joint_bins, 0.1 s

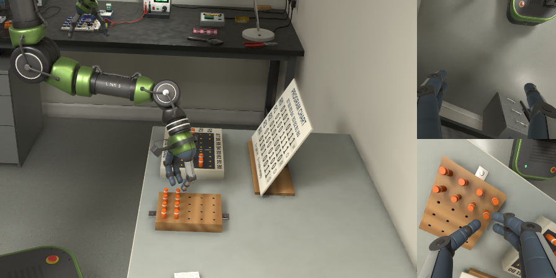R joints 30 -1 86 -33 -60 -122, 417 -475 70, 0 0 -100, -21 98 0, 19, tips 0 -18 145, 12 18 147, -12 18 147. L joints 41 33 50 -27 -113 -45, 442 593 138, 0 0 -100, -100 0 0, 126, tips 0 75 145, 12 -74 147, -12 -74 147. Torso joints 845. Base. Camera -85 -1660 895, 39 79 -47, 91 -41 5

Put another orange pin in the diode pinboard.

128 128 125 127 130 130 22 128 129 128 128 127 128 128 127 128 128 128 128 128 128 128 255 128 128 128 128 128 128 128 128 128 128 128 128 128
